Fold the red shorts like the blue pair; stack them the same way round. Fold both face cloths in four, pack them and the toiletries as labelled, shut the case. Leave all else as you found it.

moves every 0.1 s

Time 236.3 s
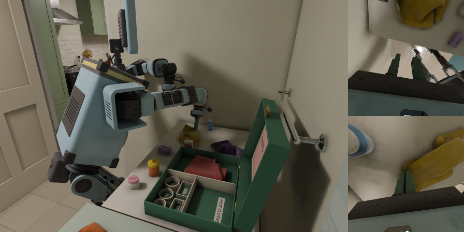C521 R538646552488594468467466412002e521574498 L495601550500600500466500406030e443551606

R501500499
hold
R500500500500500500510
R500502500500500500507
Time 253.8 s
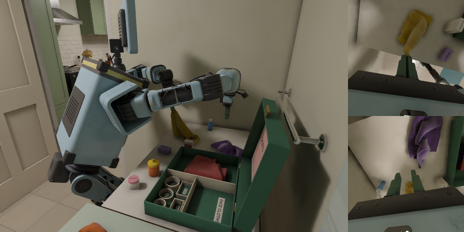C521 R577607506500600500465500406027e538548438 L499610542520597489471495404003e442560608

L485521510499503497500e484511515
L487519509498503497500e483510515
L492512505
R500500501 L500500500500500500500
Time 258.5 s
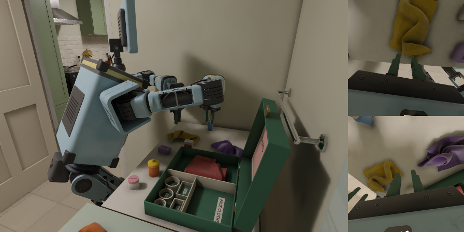C521 R553618512500600500575500434027e539553436 L509628536500600500451500413025e456568593

R484516491500483500500 L521517532500506500500
R481517492500484500500 L514511520
R480515492500485500500 L505504507
R487509495500490500500
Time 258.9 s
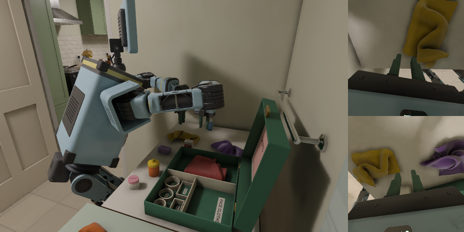C521 R545625508501600500589499455027e539556432 L515633545500600499447499415025e455571594

hold
R500500500
hold
R499502500 L500501500
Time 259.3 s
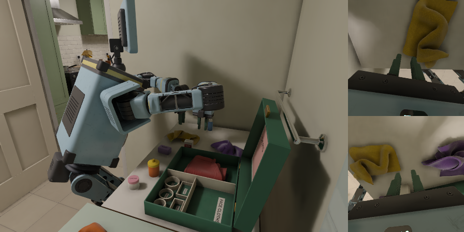C521 R544626508500600500591500458027e539556431 L515633545500600500447500415025e455571594

R491515501 L500507500
R482528502 L500515501
R480531502e502508507 L500518502
R483529502 L500517501
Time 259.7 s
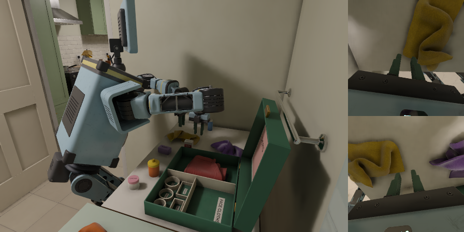C521 R538635508500600500591499458027e540560433 L515638546500600500447500415025e455573594

R488526502500501500500 L500516501
R492523501 L500517500
R496519500 L500515500
R499517500 L500514500
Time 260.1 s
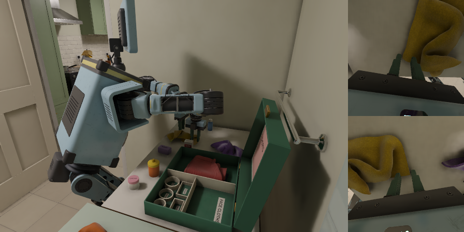C521 R534645509500600500590500457027e541564436 L515645546500600500447500415025e455577593

R500514500 L500514500
R500511500 L500513500
R500507500 L500508500
hold
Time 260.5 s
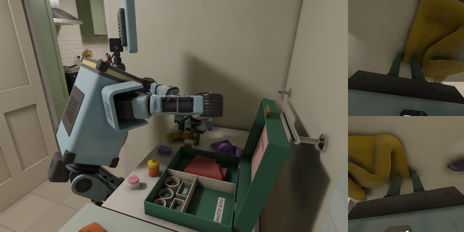C521 R534650509500600500590500457027e541567437 L515650546500600499447500415025e455579593

hold
R500502500500500500492 L500503500501500500492
hold
hold
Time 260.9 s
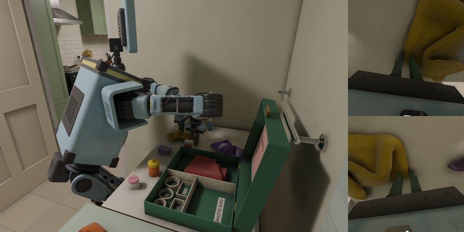C521 R533650509500600500590500457019e541567437 L515650545501600500447500415017e455579593

hold
R501502499500500500490 L500503501500500500491
hold
hold
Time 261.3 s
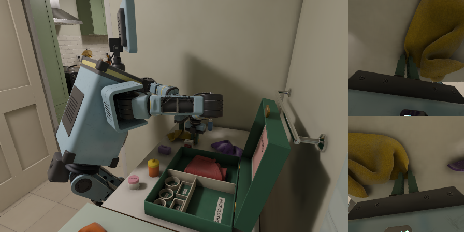C521 R534650509500600501590500457011e541567436 L515650545501600499447500416007e455579593

hold
R501502500499500500494 L500503502501500501495
R501502500499500500494
hold
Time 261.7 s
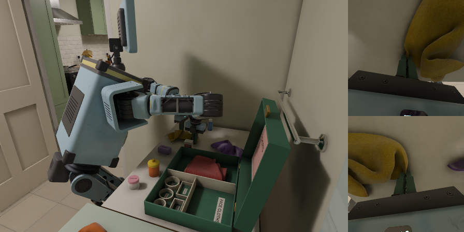C521 R533650509500600500590500457004e541567436 L515650545500600500446500416003e455579592

hold
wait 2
R501503499500500500490
hold
hold
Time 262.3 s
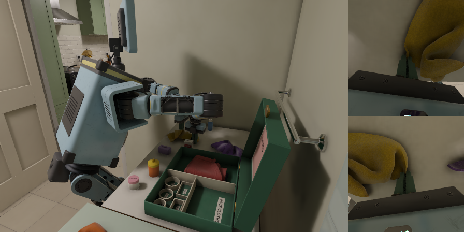C521 R533650509500600501590500457004e541567436 L515650545500600500446500416003e455579592

hold
R506492502499494500500 L499492502500499500500
R510480504499487500500 L498480502
R511473506500484500500 L498473502500498500500
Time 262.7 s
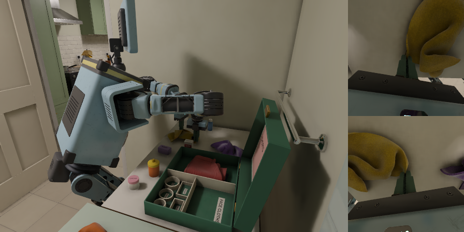C521 R536644510500600500595500469003e541565436 L514644546500600500447500415003e455577594

R510473506500484500500e499484501 L498473502
R510474507500484500500 L497474502500499500500
R510475507500484500500 L497475502500498500500
R510476507500484500500 L498476503
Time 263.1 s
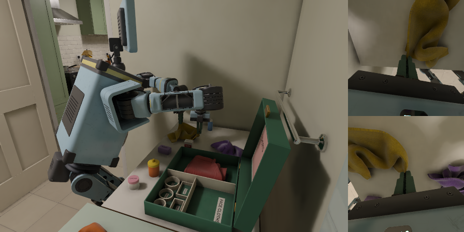C521 R541633513500600500600500492003e540559437 L513633547501600500450500413003e453571596

R511475509501484500500 L498475503500498501500
R510476509500484500500 L497476504500497500500
R510477510500484500500 L497477505500497500500
R511477510500484500500 L497477505
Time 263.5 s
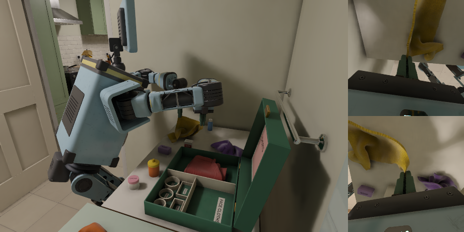C521 R545622517500600500599500516003e540555440 L512622549500600500453500412003e452565598

R512478510500484499500 L498477505500498500500
R511478511500484499500 L498478506500497500500e496484504
R510478511500484500500e498490511 L498478506
R510478511500484500500 L498478505500498500500
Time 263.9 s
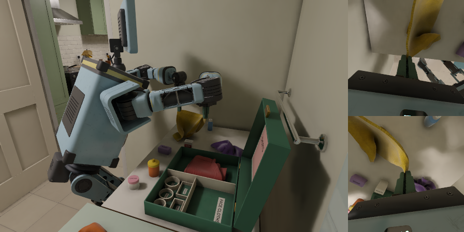C521 R550612522500600500592500540003e540552444 L511612551501600500455500410003e450559599

R510477512501484499500 L498477505500497500500
R509479511500484500500 L498479505500497501500
R509479511500484500500 L499479505500498501500
R508479511500484500500 L499480505500498500500
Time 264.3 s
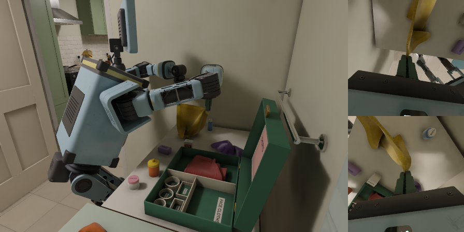C521 R554603527500600500580500560003e539549450 L510603553500600500459500409003e449554600

R508479511500484499500 L498479505500498500500
R507479511500485499500 L498479504500498500500
R507480510500485500500 L499479504500498500500
R507480510500485500500 L500480504500498500500
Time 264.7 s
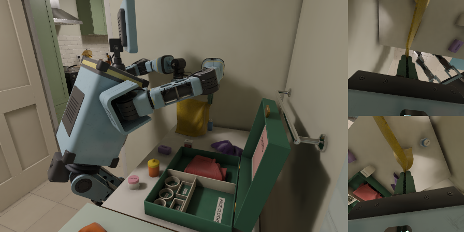C521 R557593532500600500564500577003e537546456 L510593555500600500461500408003e447549600

R507480511501485500500 L500480504500498500500
R507480511500485500500 L499480503500498500500
R507480511500485499500 L499480503500498500500
R506480511500485499500 L500481504500498500500
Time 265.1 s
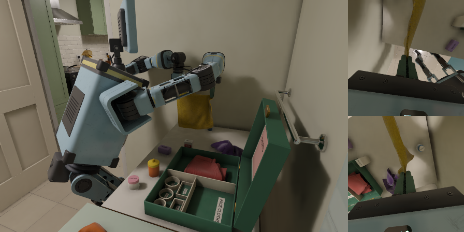C521 R560584537500600500544500590003e535543463 L509584557500600500464500407003e447545600

R505482510500486500500 L500482503500498500500
R503489506500491500500 L500489502
hold
R501500500
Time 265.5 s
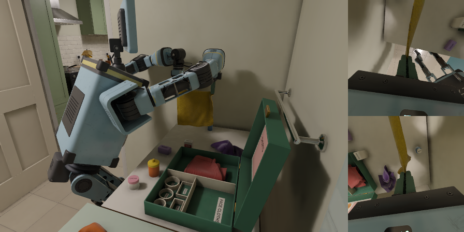C521 R560580539500600500535500594003e533542468 L510581558500600500465500406003e446543599

hold
hold
hold
hold
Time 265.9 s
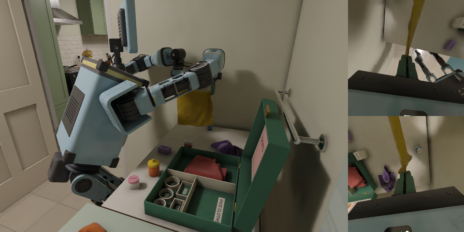C521 R560580539500600500535500594003e533542468 L510581558500600500465500406003e446543599

hold
hold
hold
hold
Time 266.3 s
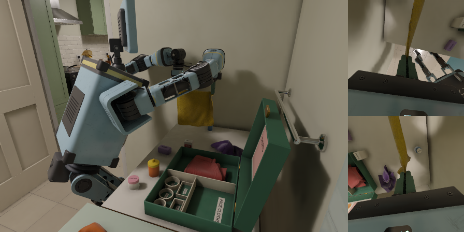C521 R560580539500600500535500594003e533542468 L510581558500600500465500406003e446543599

hold
hold
hold
hold
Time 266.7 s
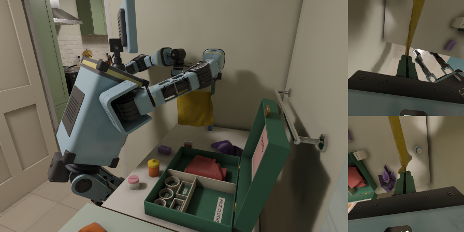C521 R560580539500600500535500594003e533542468 L510581558500600500465500406003e446543599

hold
hold
hold
hold
